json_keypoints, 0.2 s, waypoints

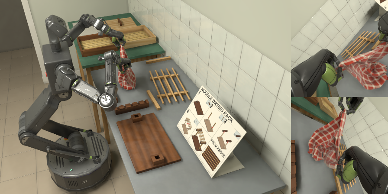R 430 -149 195, 24 -4 -97, 67 73 13, 0, tips 18 35 106, 20 49 107, 7 45 63, -10 43 56, -22 42 51. L 464 70 279, 23 -3 -97, -92 33 -22, 0, tips 18 -37 106, 19 -51 108, 6 -45 63, -10 -43 56, -22 -42 51. Base. Camera 61 -1750 1166, 24 77 -59, 95 -32 -3
{"right": {"points": [401.2, -143.8, 311.0, 423.1, -155.9, 193.2, 436.5, -141.4, 195.9], "thumb": [17.6, 34.9, 106.2], "index": [19.6, 48.9, 106.7], "middle": [6.6, 45.1, 63.0], "ring": [-10.1, 42.6, 55.7], "little": [-22.0, 41.9, 50.7]}, "left": {"points": [436.8, 73.2, 396.2, 454.7, 73.3, 277.1, 473.1, 66.7, 281.5], "thumb": [17.7, -36.9, 106.4], "index": [19.2, -51.2, 108.1], "middle": [6.4, -44.8, 62.6], "ring": [-10.0, -42.6, 55.9], "little": [-21.8, -41.6, 51.0]}, "base": [0.0, 0.0, 0.000]}

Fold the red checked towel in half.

{"right": {"points": [380.0, -127.0, 356.1, 410.0, -139.9, 240.2, 421.9, -124.1, 243.3], "thumb": [18.8, 42.9, 102.2], "index": [21.5, 41.3, 102.0], "middle": [6.5, 45.2, 63.0], "ring": [-10.3, 42.8, 55.5], "little": [-21.6, 41.9, 50.6]}, "left": {"points": [410.1, 102.1, 427.6, 435.0, 100.9, 309.8, 453.0, 94.0, 315.4], "thumb": [18.4, -45.5, 102.3], "index": [21.2, -42.6, 102.8], "middle": [6.4, -44.5, 63.2], "ring": [-10.1, -42.8, 55.5], "little": [-21.2, -40.9, 51.2]}, "base": [0.0, -0.1, 0.000]}
